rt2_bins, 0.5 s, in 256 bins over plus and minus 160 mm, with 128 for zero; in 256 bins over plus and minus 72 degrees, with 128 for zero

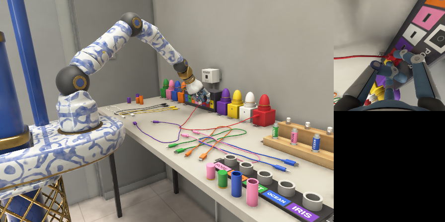R 723 110 54, 53 -2 -85, 85 0 53, 28, tips 0 28 102, 17 9 147, -17 9 147. Base. Camera -71 -895 360, 47 84 -26, 86 -50 -7

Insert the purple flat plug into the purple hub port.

0 45 132 139 128 134 158 205 128 128 128 128 128 128 128 128 128 128 128 128
